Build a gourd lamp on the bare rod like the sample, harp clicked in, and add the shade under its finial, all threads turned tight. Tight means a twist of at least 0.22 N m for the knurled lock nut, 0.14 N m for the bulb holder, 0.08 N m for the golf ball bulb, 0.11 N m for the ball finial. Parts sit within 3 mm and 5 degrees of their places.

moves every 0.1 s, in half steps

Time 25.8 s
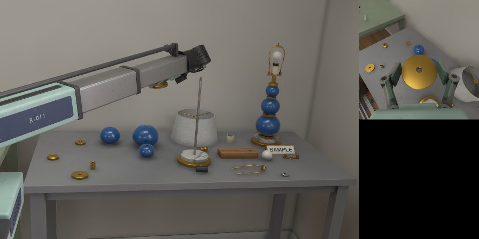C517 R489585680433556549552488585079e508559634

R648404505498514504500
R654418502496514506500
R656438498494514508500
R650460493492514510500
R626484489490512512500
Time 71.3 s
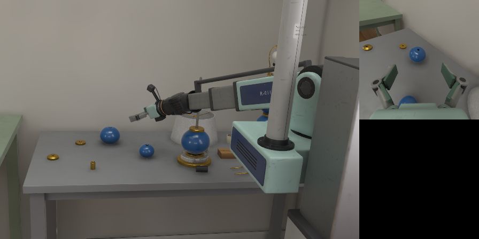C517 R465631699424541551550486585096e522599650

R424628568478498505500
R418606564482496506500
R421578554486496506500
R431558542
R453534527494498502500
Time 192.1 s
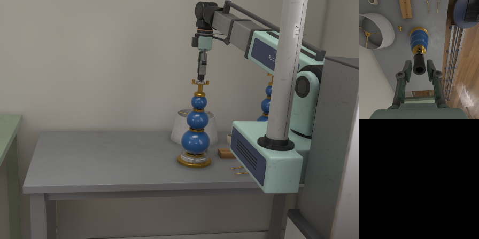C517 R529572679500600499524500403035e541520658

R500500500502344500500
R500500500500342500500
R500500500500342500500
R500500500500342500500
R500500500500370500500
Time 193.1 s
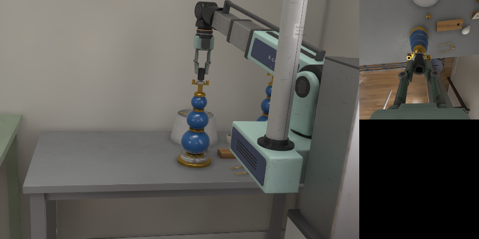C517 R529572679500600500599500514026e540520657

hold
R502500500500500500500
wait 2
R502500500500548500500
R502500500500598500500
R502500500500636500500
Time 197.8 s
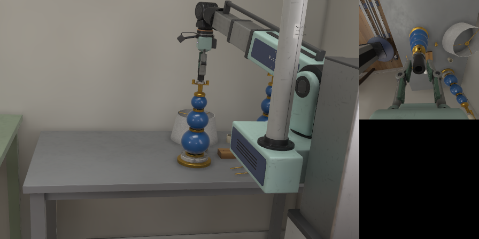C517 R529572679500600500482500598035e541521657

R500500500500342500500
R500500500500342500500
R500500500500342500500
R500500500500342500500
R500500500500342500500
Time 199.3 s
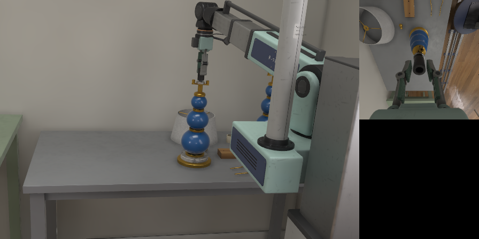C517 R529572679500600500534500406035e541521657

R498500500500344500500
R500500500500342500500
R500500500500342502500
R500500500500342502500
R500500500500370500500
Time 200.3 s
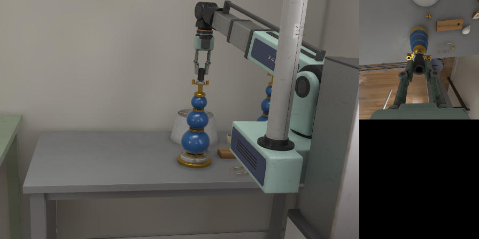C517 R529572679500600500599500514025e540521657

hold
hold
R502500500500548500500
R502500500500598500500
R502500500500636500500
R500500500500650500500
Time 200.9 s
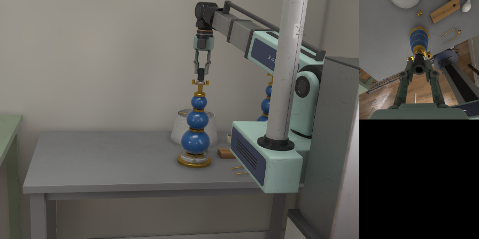C517 R529572679500600500593500463025e541521657

R500500500500656500500
R500500500500658500500
R500500500500658500500
R500500500500658500500
R500500500500658500500
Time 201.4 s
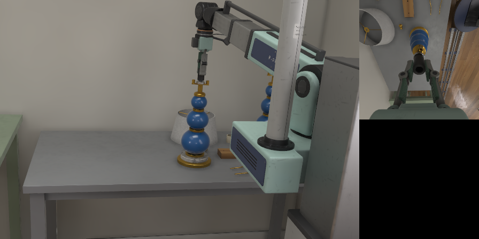C517 R529572679500600500509500400025e541521657

R500500500500658500500
R500500502500656500500
R500500502500656500500
R500500502500658500500
R500500502500658500500
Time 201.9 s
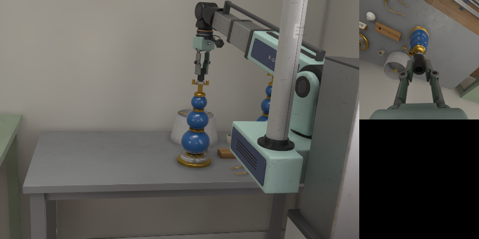C517 R529573679500600500416500447025e541521657

R500500502500658500500
R500500502500658500500
R502500502500658500500
R502500502500658500500
R502500502500658500500
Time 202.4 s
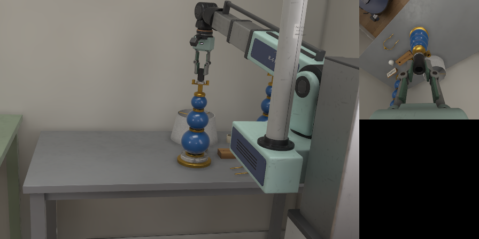C517 R529573679500600500414500551025e540521657

R502500502500658500500
R502500502500658500500
R502500502500658500500
R502500502500658500500
R502500500500658500500
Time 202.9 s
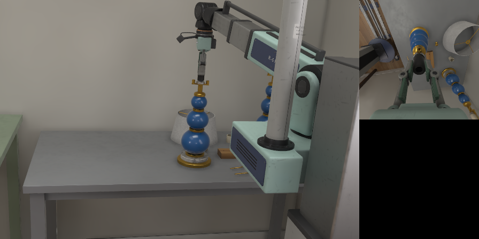C517 R529573679500600500507500600025e540521657

R502500500500658500500
R502500500500650500500
R502500500500608500500
R502500500500562500500
hold
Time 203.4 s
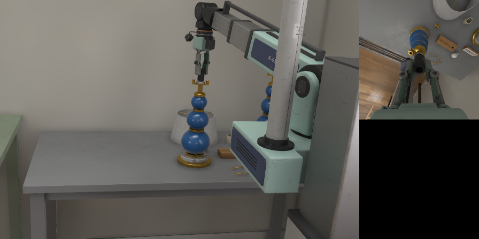C517 R529573679500600500576500565025e540521657

hold
hold
hold
R502500500500498500510
hold
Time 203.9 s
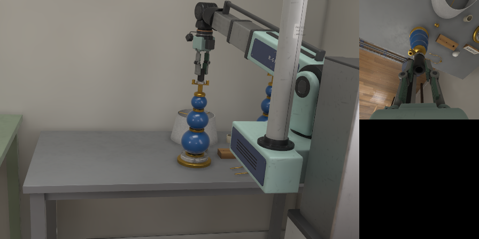C517 R529573679500600500578500563030e540521657

hold
hold
R498500500500474500500
R500500500500426500500
R500500500500384500500
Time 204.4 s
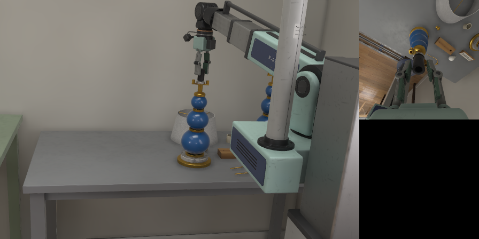C517 R529573679500600500562500579036e541521657

R500500500500358500500
R500500500500348500500
R500500500500344500500
R500500500500342500500
R500500500500342500500
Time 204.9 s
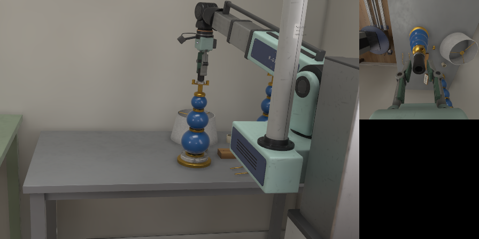C517 R529573679500600500461500592036e540521657

R500500500500342500500
R500500500500342500500
R500500500500342500500
R500500500500342500500
R500500500500342500500
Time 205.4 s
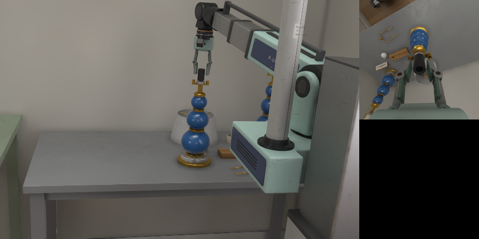C517 R529573679500600500400500507036e541521657

R500500500500344500500
R500500500500344500500
R500500500500342500500
R500500500500342500500
R500500500500342500500
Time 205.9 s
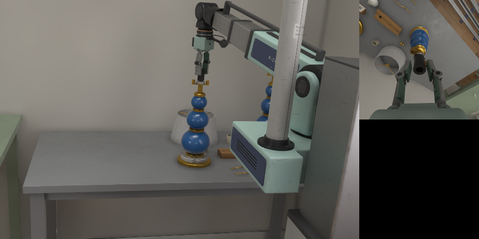C517 R529573679500600500449500414036e541521657

R500500500500342500500
R500500500500342500500
R500500500500342500500
R500500500500344500500
R500500500500344500500
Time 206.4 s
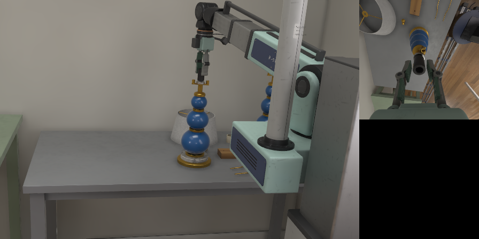C517 R529573679500600500554500416036e541521657

R500500500500342500500
R500500500500342500500
R500500500500342500500
R500500500500368500500
R500500500500416500500
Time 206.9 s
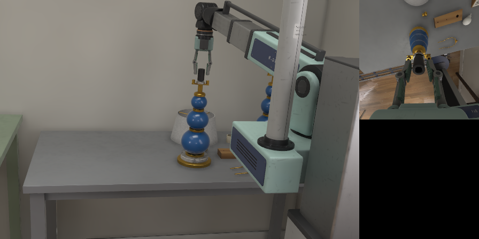C517 R529573679500600500600500503036e540521658

R500500500500460500464
hold
hold
hold
hold
hold
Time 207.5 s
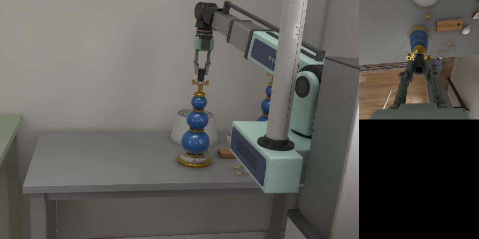C517 R529573679500600500599500514026e540521657

hold
hold
R502500500500548500500
R502500500500598500500
R502500500500636500500
R500500500500652500500
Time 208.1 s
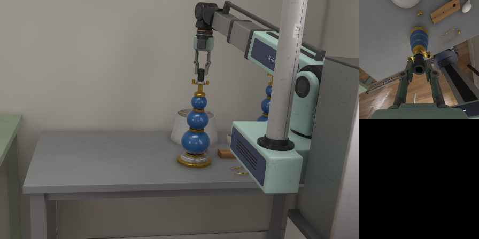C517 R529573679500600500593500464026e541521657

R500500500500658500500
R500500500500658500500
R500500500500658500500
R500500500500658500500
R500500500500658498500
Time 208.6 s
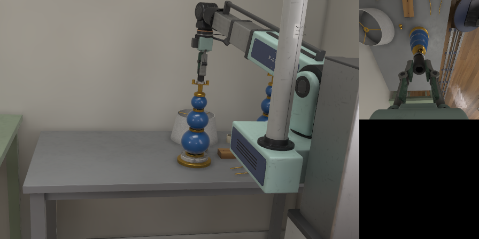C517 R529573679500600500509500400026e541521657

R500500500500658498500
R500500502500658500500
R500500502500658500500
R500500502500658500500
R500500502500656500500
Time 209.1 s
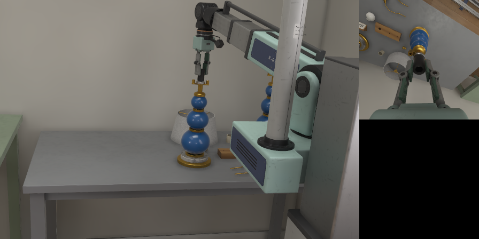C517 R529573679500600500415500447026e541521657

R500500502500656500500
R500500502500658500500
R502500502500658500500
R502500502500658500500
R502500502500658500500
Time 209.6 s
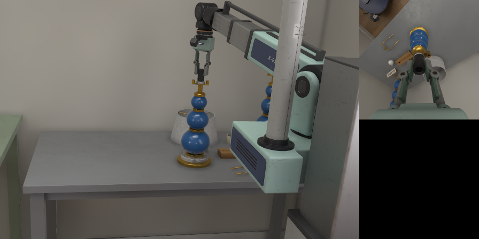C517 R529573679500600500414500551026e541521657

R502500502500658500500
R502500502500658500500
R502500502500658500500
R502500502500658500500
R502500500500658500500
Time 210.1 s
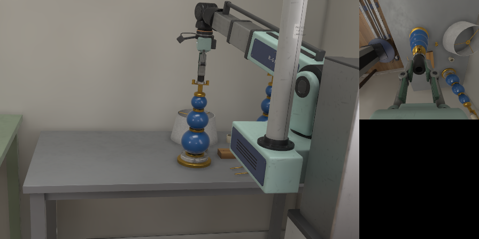C517 R529573679500600500507500600026e541521657

R502500500500658500500
R502500500500650500500
R502500500500608500500
R502500500500562500500
hold
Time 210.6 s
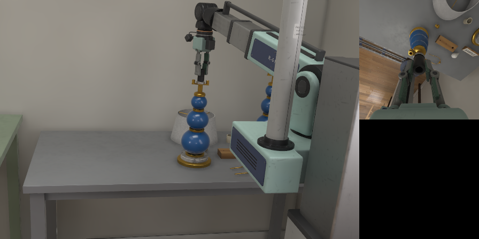C517 R529573679500600500576500565026e540521657

hold
hold
hold
R502500500500500500510
R502500500500498500509
hold
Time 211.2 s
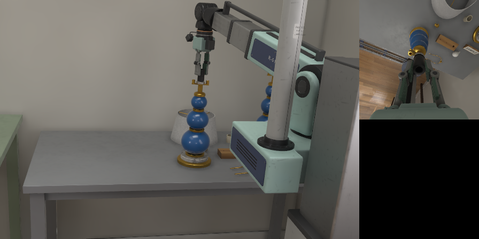C517 R529573679500600500578500563030e541521657

hold
hold
hold
R500500500500474500500
R500500500500428500500
R500500500500384500500
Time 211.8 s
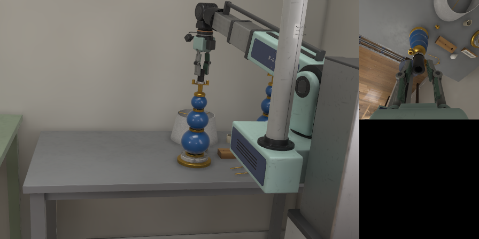C517 R529573679500600500568500573035e541521657

R500500500500358500500
R500500500500348500500
R500500500500344500500
R500500500500342500500
R500500500500342500500
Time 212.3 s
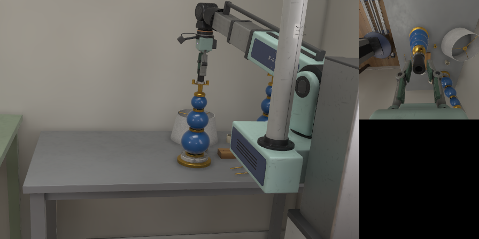C517 R529573679500600500472500596035e541521657

R500500500500342500500
R500500500500342500500
R500500500500342500500
R500500500500342500500
R500500500500342500500
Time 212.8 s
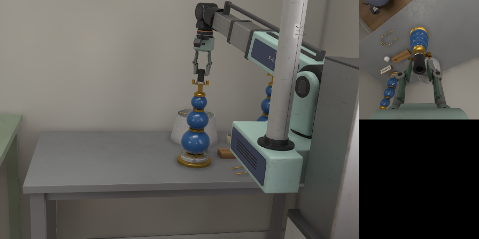C517 R529573679500600500402500518035e541521657

R500500500500342500500
R500500500500344500500
R500500500500344500500
R500500500500342500500
R500500500500342500500
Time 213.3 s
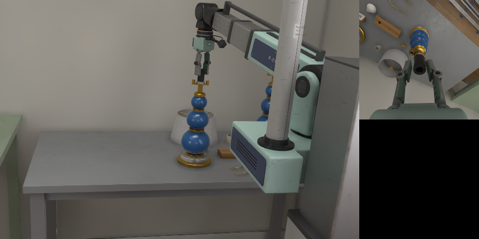C517 R529573679500600500440500420035e541521657

R500500500500342500500
R500500500500342500500
R498500500500342500500
R498500500500342500500
R500500500500344500500
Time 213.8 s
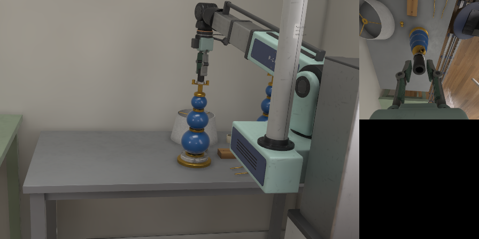C517 R529573679500600500544500410035e540521657

R500500500500344500500
R500500500500342502500
R500500500500342502500
R500500500500368502500
R500500500500416500500
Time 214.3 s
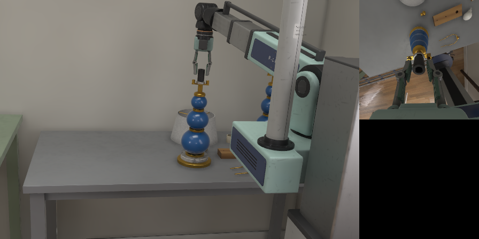C517 R529573679500600500600500496035e541521657

R500500500500460500465
hold
hold
hold
hold
hold
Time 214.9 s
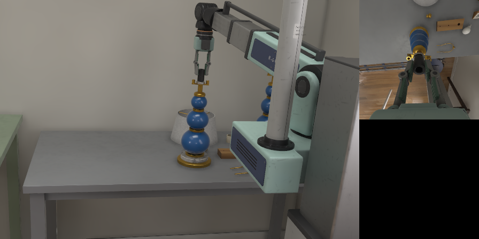C517 R529573679500600500599500514026e541521657

hold
hold
R502500500500548500500
R502500500500598500500
R502500500500636500500
R500500500500652500500
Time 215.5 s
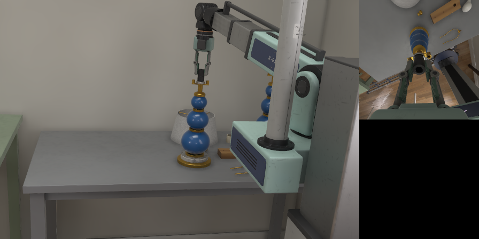C517 R529573679500600500593500463026e541521657

R500500500500656498500
R500500500500658498500
R500500500500658498500
R500500500500658500500
R500500500500658500500
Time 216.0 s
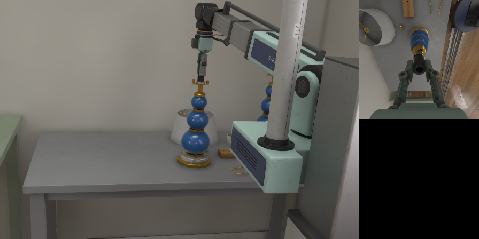C517 R529573679500600500509500400026e541521657

R500500500500658500500
R500500502500658500500
R500500502500658500500
R500500502500658500500
R500500502500658500500
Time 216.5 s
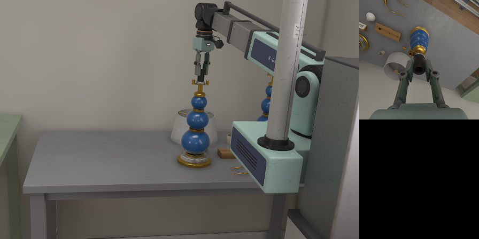C517 R529573679500600500415500447026e540522657

R500500502500658500500
R502500502500658500500
R502500502500658500500
R502500502500658500500
R502500502500658500500
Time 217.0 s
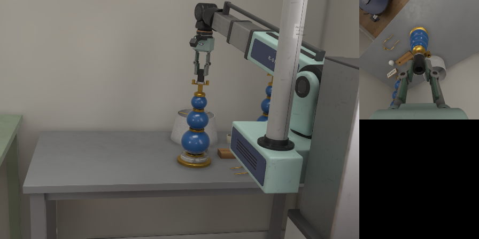C517 R529573679500600500415500552026e540522657

R502500502500658500500
R502500502500658500500
R502500500500654500500
R502500500500628500500
R502500500500600500500
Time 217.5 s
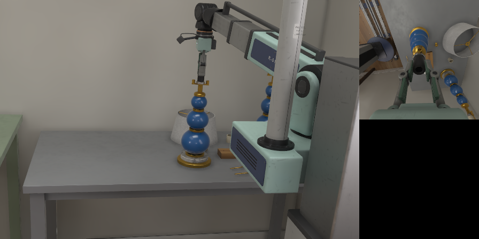C517 R529573679500600500500500600026e540522657

R502500500500578500500
R502500500500568500500
R502500500500564500500
R502500500500564500500
R502500500500566500500
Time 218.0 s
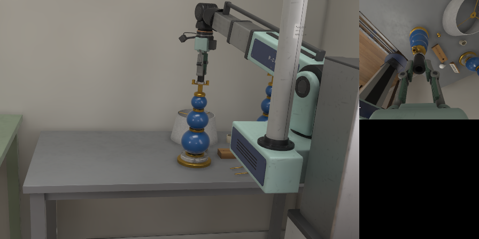C517 R529573679500600500545500589026e541522657

R500500502500564500500
R500500502500564500500
R500502502500560500500
R500502502500546500500
hold
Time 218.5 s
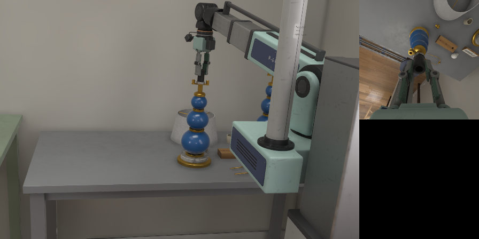C517 R529573679500600500575500566026e541521657

hold
hold
hold
hold
hold
R500502502500502500500
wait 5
R500502502500502500500
hold
hold
hold
R500502502500502500510
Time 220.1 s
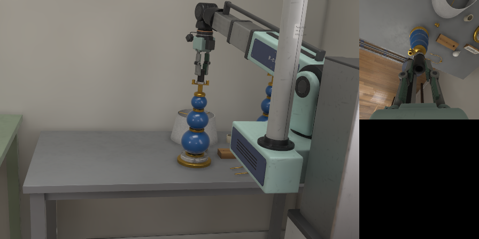C517 R529573679500600500578500563025e541521657

hold
hold
hold
hold
hold
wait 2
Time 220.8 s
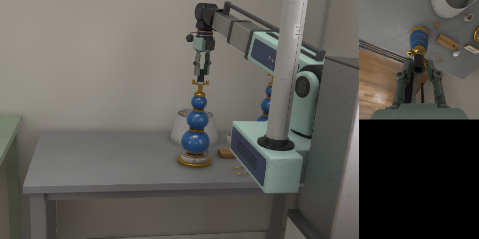C517 R529573679500600500578500562036e541522658

R500500500500472500500
R500500500500426500500
R500500500500384500500
R500500500500358500500
R500500500500348500500
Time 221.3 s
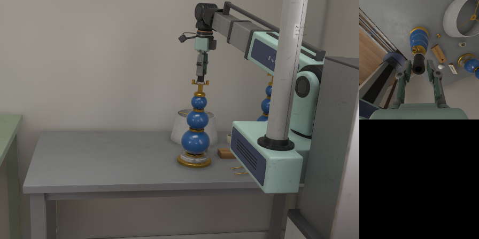C517 R529573679500600500527500596035e541522658

R500500500500344500500
R500500500500344500500
R500500500500344500500
R500500500500344500500
R500500500500344500500
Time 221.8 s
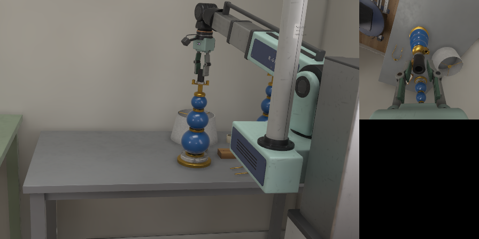C517 R529573679500600500427500568035e540522657

R500500500500344500500
R500500500500344500500
R500500500500370500500
R500500500500416500500
R500500500500458500464
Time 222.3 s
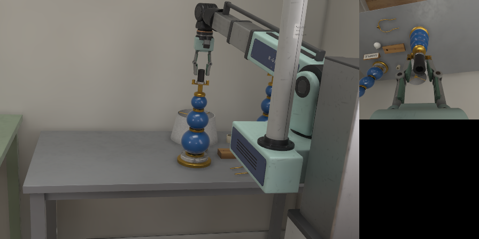C517 R529573679500600500401500487035e540522657

hold
hold
hold
hold
hold
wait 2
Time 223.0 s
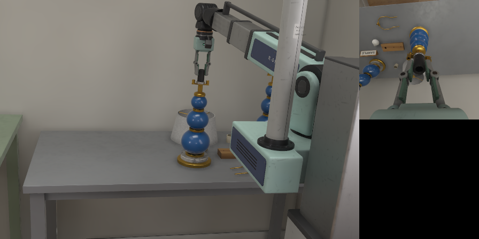C517 R529573679500600500401500483025e540522657

R502500500500550500500
R502500500500598500500
R500500500500638500500
R500502500500652500500
R500502500498656500500
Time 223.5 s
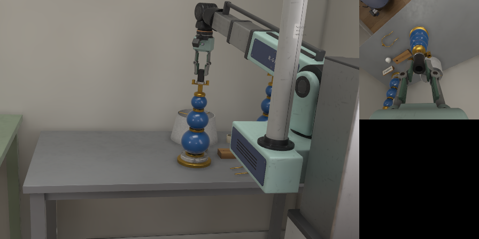C517 R529573679500600500410500543027e540521657

R500502500500658500500
R502502500500658500500
R500502500500654500500
R500502500500630500500
R500500500500600500500
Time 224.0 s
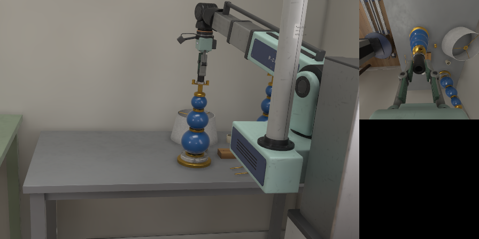C517 R529573679500600500492500600026e540521657

R500502500500580500500
R500502500500570500500
R500502500500566500500
R500502502500564500500
R500502502500564500500
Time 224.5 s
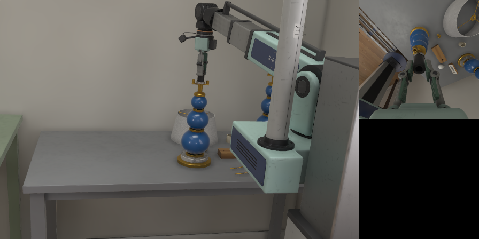C517 R529573679500600500541500591026e541521657

R500502502500564500500
R500502502500564500500
R498502502500560500500
R500502502500546500500
hold
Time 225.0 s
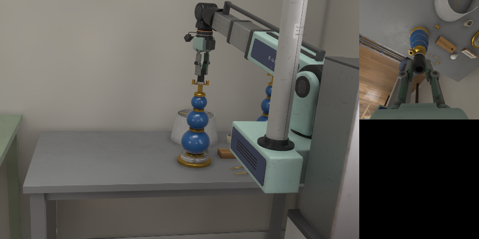C517 R529573679500600500574500567026e540521657

hold
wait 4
R500502500500502500500
hold
hold
hold
